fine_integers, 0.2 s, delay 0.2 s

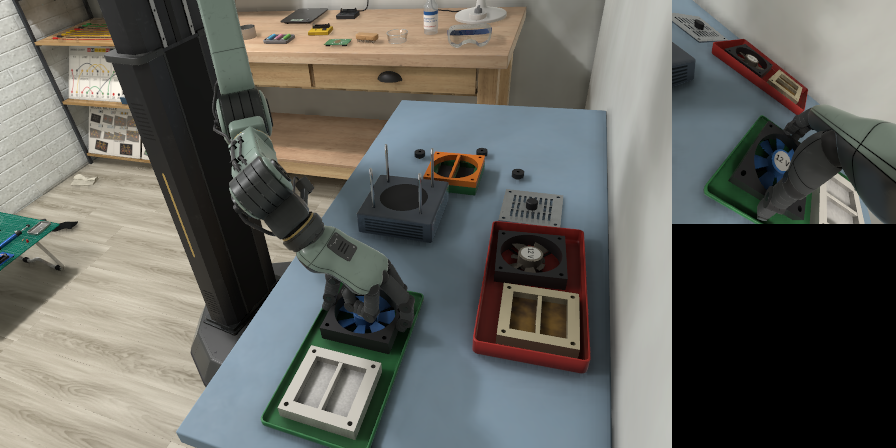R 573 -345 30, 2 0 -100, 99 14 2, 108, tips 20 -8 149, 31 119 150, 8 119 150, -13 49 77. Camera 876 -818 623, -46 66 -60, 86 50 -12
57284,-34459,2993,20512,23659,196,10783,1951,-804,14896,3081,11886,14980,829,11893,14980,-1333,4872,7653

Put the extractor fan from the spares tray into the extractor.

57288,-34359,5075,20504,23649,221,9205,2025,3657,15109,2984,9365,15186,809,9580,14885,-1329,4829,7261
